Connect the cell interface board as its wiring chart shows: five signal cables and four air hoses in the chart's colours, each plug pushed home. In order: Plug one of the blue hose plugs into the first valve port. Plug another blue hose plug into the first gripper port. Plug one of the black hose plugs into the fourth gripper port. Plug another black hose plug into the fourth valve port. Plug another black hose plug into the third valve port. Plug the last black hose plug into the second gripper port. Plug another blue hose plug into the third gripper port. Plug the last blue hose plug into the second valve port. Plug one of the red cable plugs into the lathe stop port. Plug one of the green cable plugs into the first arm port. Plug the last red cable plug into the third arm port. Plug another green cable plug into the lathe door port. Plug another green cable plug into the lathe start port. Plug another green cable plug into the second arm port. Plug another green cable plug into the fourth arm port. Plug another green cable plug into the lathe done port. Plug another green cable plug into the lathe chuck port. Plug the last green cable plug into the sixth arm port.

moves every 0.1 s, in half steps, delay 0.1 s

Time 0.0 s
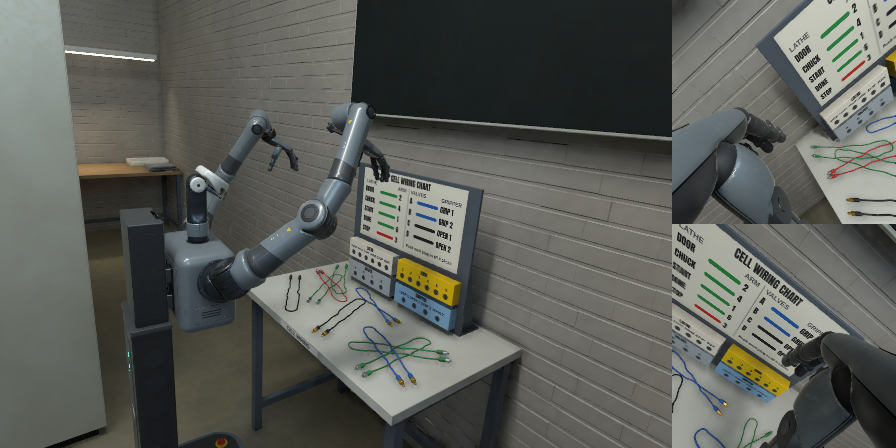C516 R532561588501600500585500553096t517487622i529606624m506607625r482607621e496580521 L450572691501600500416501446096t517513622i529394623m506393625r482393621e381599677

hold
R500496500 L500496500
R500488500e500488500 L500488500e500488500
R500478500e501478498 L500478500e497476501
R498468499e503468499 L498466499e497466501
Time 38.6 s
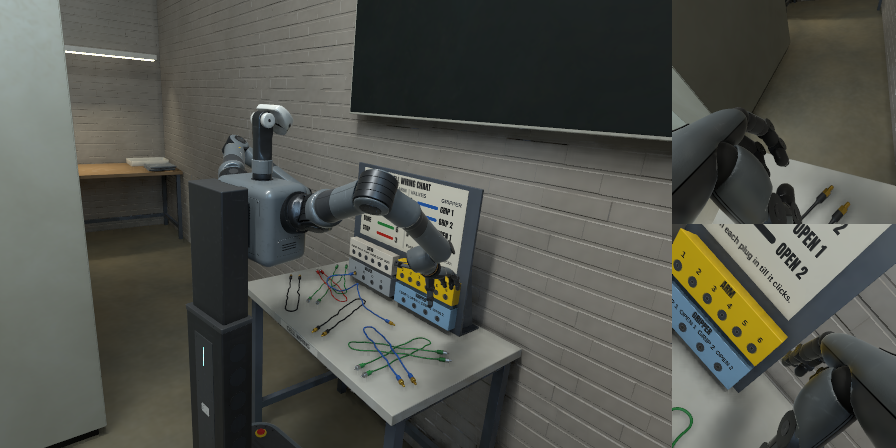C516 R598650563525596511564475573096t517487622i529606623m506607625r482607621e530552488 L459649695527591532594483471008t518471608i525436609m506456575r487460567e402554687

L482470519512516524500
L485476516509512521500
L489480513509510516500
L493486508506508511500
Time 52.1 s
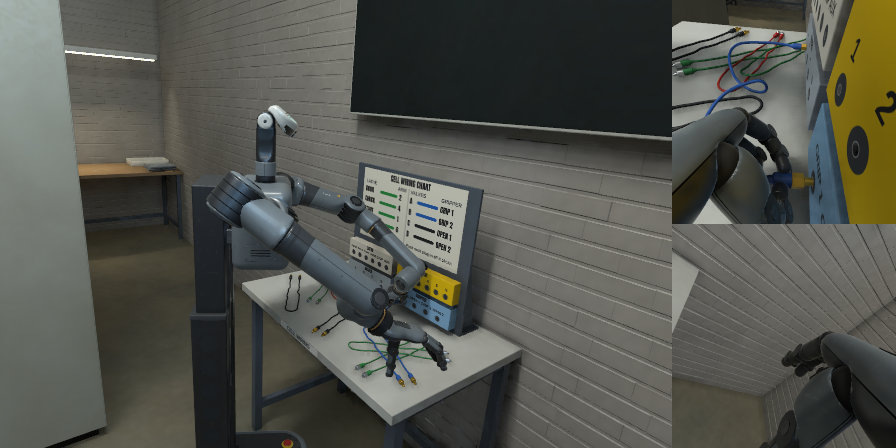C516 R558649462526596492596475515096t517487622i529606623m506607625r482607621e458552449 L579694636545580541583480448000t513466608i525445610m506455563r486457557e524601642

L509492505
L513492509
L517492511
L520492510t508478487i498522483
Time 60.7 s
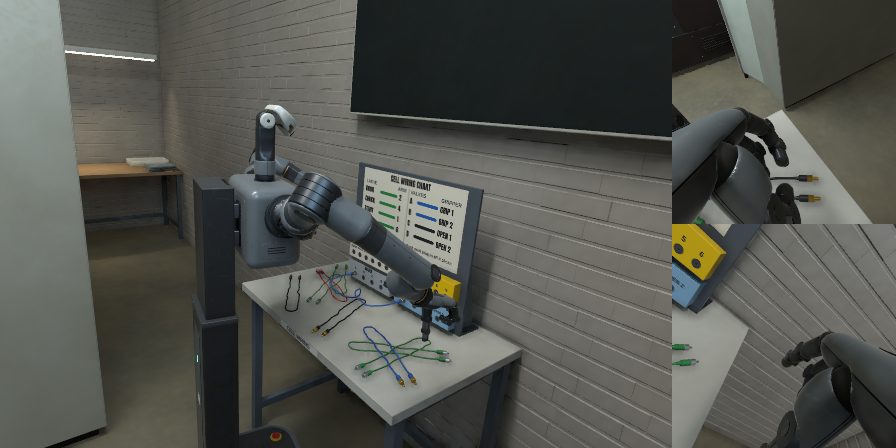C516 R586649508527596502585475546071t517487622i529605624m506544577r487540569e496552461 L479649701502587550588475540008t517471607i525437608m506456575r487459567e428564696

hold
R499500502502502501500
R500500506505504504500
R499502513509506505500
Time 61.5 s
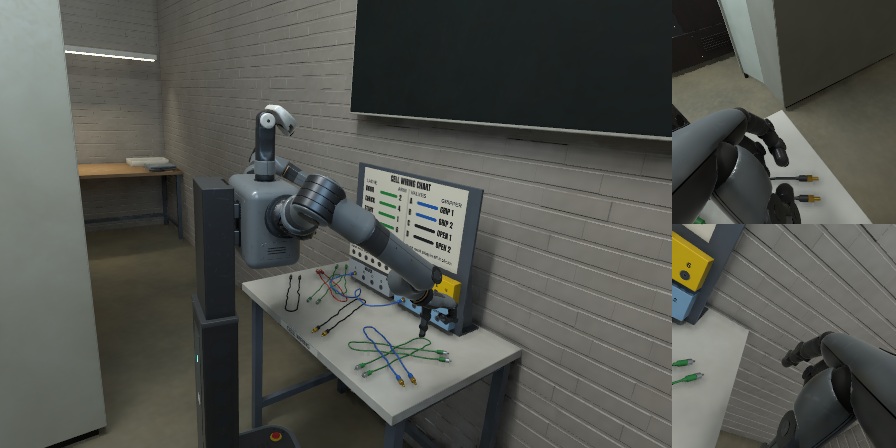C516 R586650513520597512591477534071t517487622i529605624m506544575r487540566e498553461 L479649701502587550588475540008t517471607i525437608m506456575r487459567e428564696

R501502541530524518500e521508502
R499502547532526523500e526504506
R500502551535530526500
R500500556537532527500
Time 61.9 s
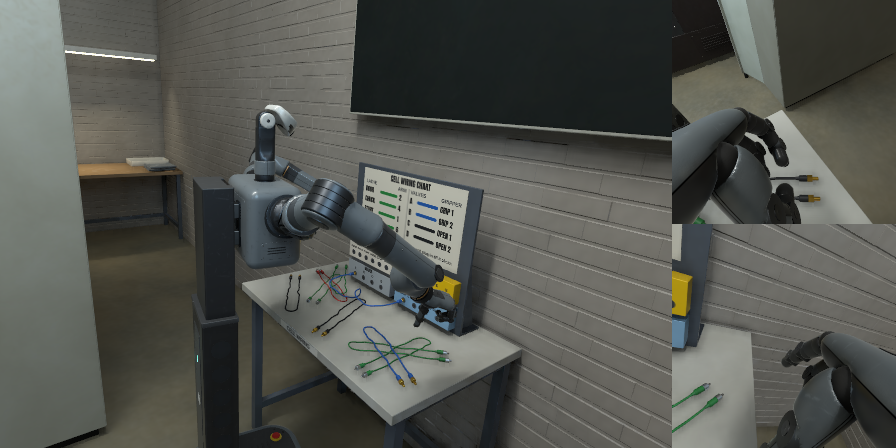C516 R586651523509595531598487512071t517487622i529605624m506544575r487540566e503555462 L479649701502587550588475540008t517471607i525437608m506456575r487459567e428564696

R499500558538534530500
R499500559540538535500
R497498563541542537500
R496496565543544540500
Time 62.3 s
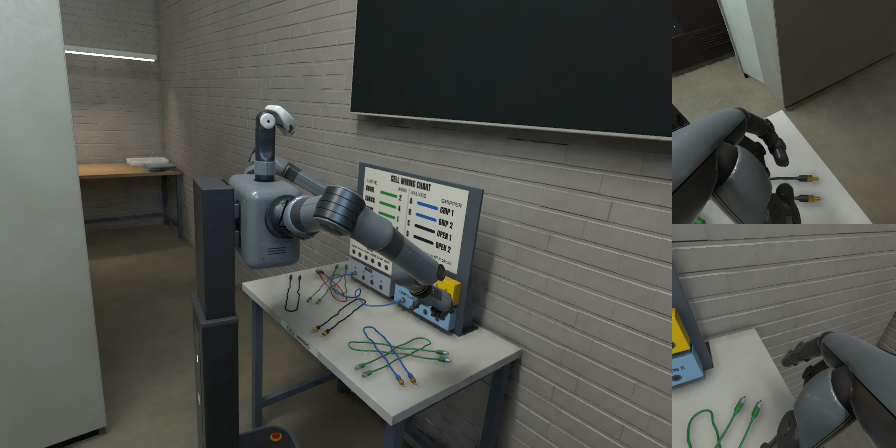C516 R586650537500582557598511483071t517487622i529605624m506544575r487540566e509558463 L479649701502587550588475540008t517471607i525437608m506456575r487459567e428564696

R496496567541546544500
R493498568540548547500
R491498569537550549500
R487498568536554550500
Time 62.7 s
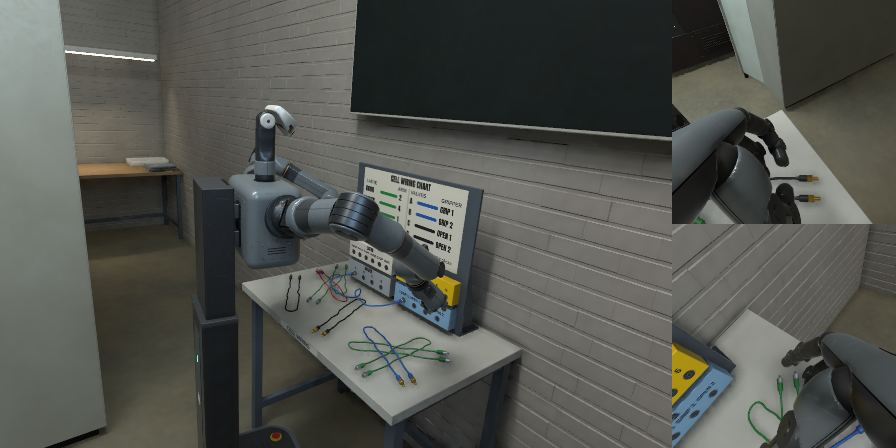C516 R585649552501561579577551461071t517487622i529605624m506544575r487540566e517561465 L479649701502587550588475540008t517471607i525437608m506456575r487459567e428564696

R484500564533556553500
R480500563530556556500
R476502562527556558500
R471504559523556558500e542508531
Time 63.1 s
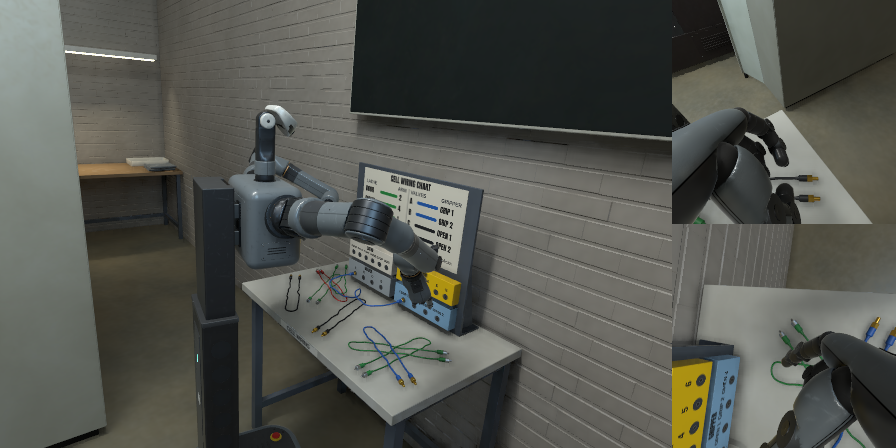C516 R581648567516543589530584454071t517487622i529605624m506544575r487540566e526565470 L479649701502587550588475540008t517471607i525437608m506456575r487459567e428564696

R465504557518556560500
R460504555512558563500
R453504550507558560500
R446502546503556559500
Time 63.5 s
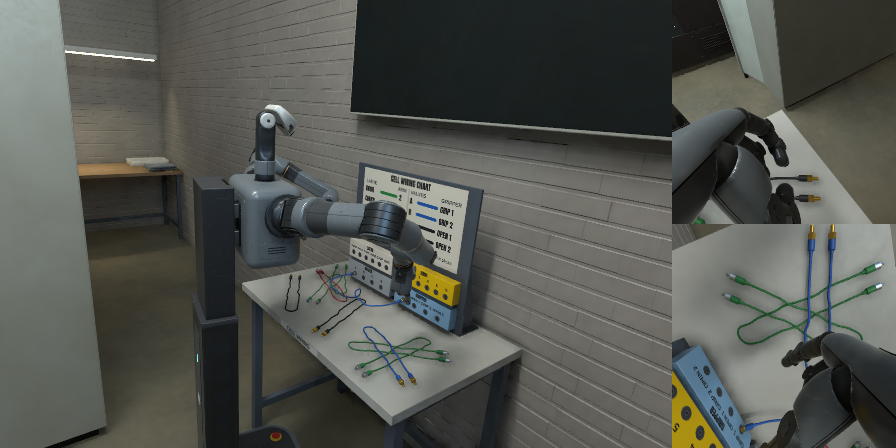C516 R574649579535544583471589465071t517487622i529605623m506544575r487540566e535567476 L479649701502587550588475540008t517471607i525437608m506456575r487459567e428564696

R441502542497554559500
R436500538492552559500
R433498534489552556500
R431496529484550554500
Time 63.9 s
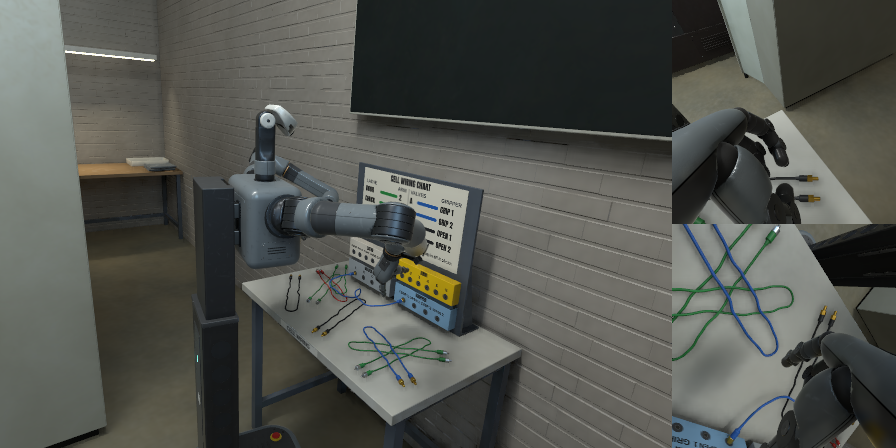C516 R561650587543563564426565485071t517487622i529605623m506544575r487540566e542569484 L479649701502587550588475540008t517471607i525437608m506456575r487459567e428564696

R429492524480546552500
R428488520477544549500
R430486516475542544500
R430484514472540540500
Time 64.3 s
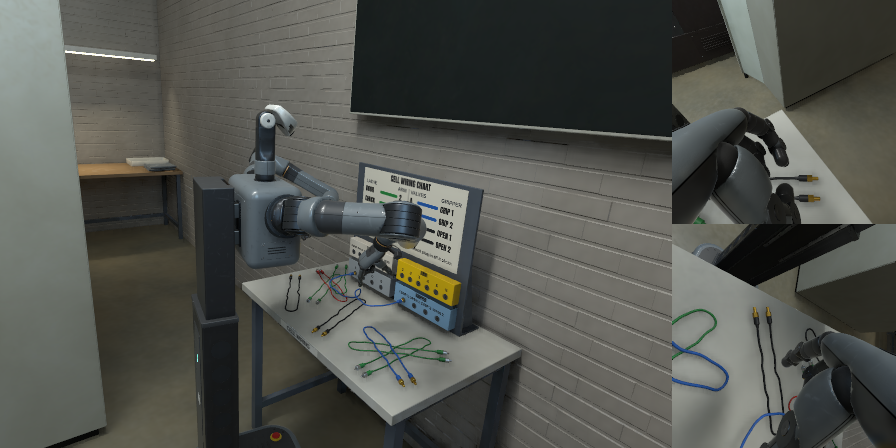C516 R546649592533586539406532508071t517487622i529605623m506544575r487540566e548570493 L479649701502587550588475540008t517471607i525437608m506456575r487459567e428564696

R434482511470536538500e517506539
R437480508470532533500e515508534
R440478505470530529500e513506533
R445478503468528526500e512502530
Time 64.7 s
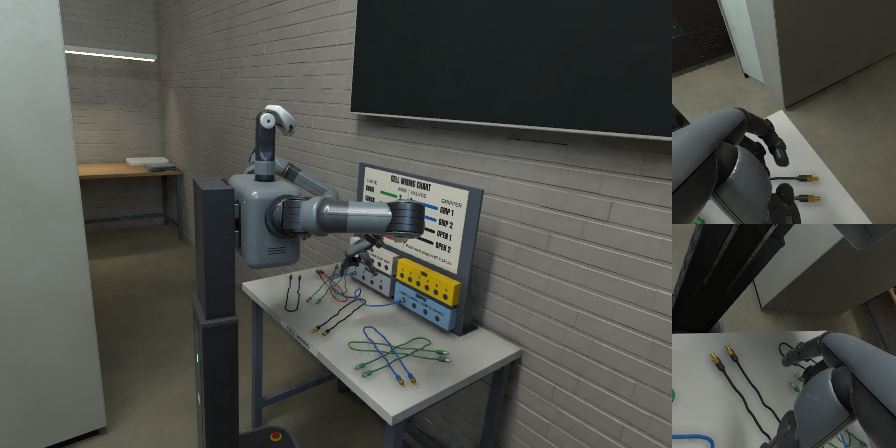C516 R530645593515598511405511529071t517487622i529605623m506544575r487540566e552571501 L479649701502587550588475540008t517471607i525437608m506456575r487459567e428564696

R450478502472526523500e509500527
R454480502473522520500e508504523
R460480499474518518500
R466482500477516515500
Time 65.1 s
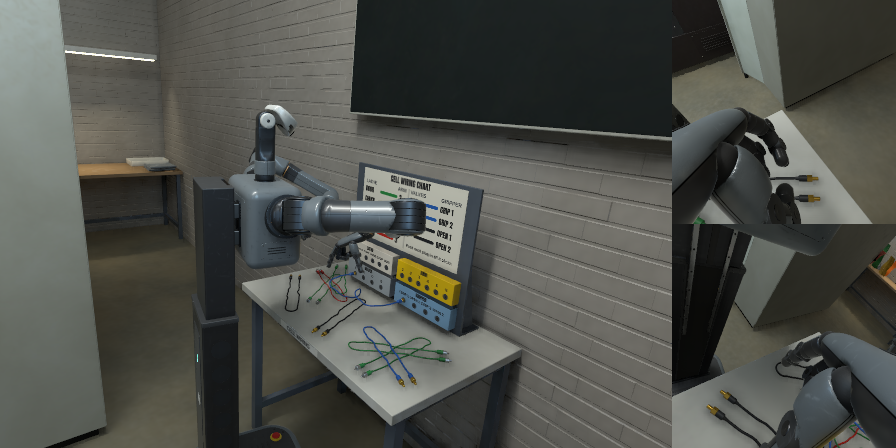C516 R519641593498599488411504545071t517487622i529605623m506544575r487540566e554571507 L479649701502587550588475540008t517471607i525437608m506456575r487459567e428564696

R470484499480514512500
R475486499484510509500
R481490499487508506500
R487492499492506505500
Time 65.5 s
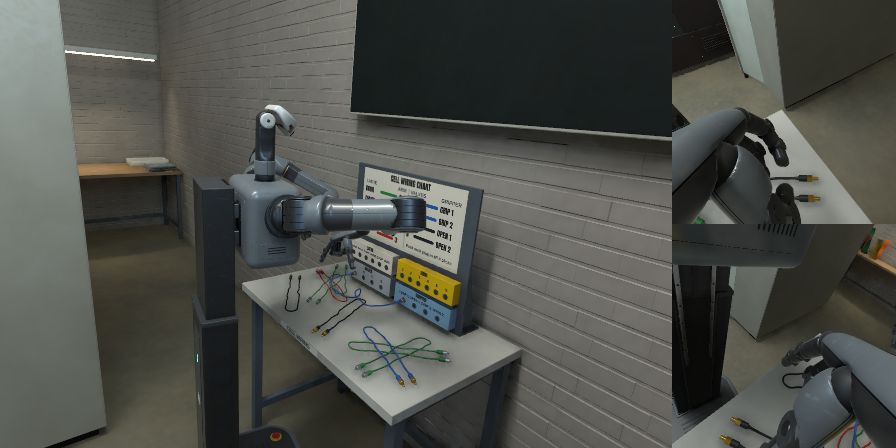C516 R513637592489596475415504553071t517487622i529605623m506544575r487540566e555570511 L479649701502587550588475540008t517471607i525437608m506456575r487459567e428564696

R494496500494504504500e502506501
R498498499
hold
hold
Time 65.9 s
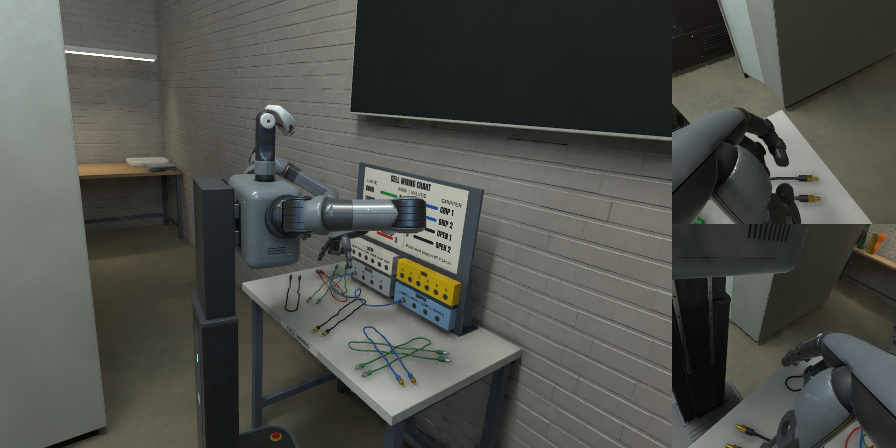C516 R511636592486595472417504555071t517487622i529605623m506544575r487540566e555571512 L479649701502587550588475540008t517471607i525437608m506456575r487459567e428564696

R498512499t500502500i499496501
R500526500t500507502i499488502
R500540500t500512502i499484499
R500546500t500513502i499487496
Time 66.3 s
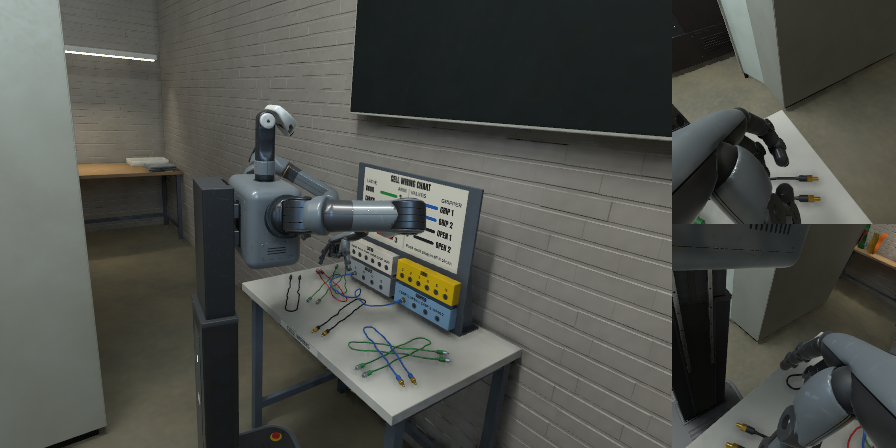C516 R511640592486595472416504555062t517491623i528596625m506544575r487540566e555572513 L479649701502587550588475540008t517471607i525437608m506456575r487459567e428564696

R500550500t500509500i499489489
R500550500501498498500i499488486
R498548499i499489489
R500548500t500502496i499490495
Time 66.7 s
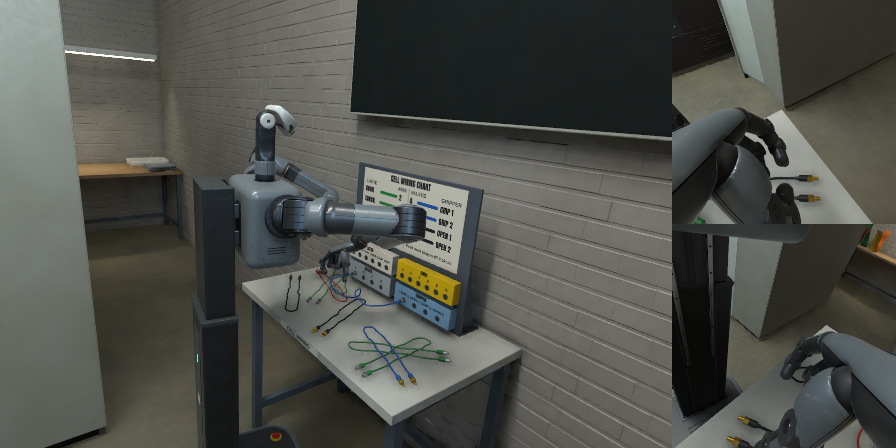C516 R511651592487595471416505554041t517503624i527578612m506544575r487540566e556577515 L479649701502587550588475540008t517471607i525437608m506456575r487459567e428564696

R499548502t500507490
R500550500t500512485i499495500
R500548500t500510487i500496500
R500548500t500509493
